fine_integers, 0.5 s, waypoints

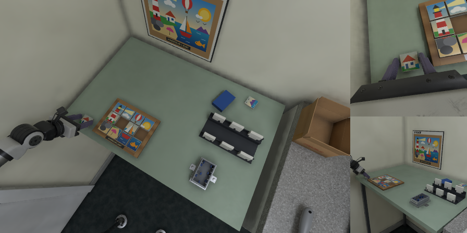R 669 305 871, 61 -12 -78, -19 -98 0, 54. Base. Camera 553 -167 1561, 34 12 -93, 31 -95 -1
66863,30510,87145,28935,-2783,10060,5399,0,0,0

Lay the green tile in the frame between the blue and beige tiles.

67988,29497,88844,28930,-2783,10060,3563,19,-10,0
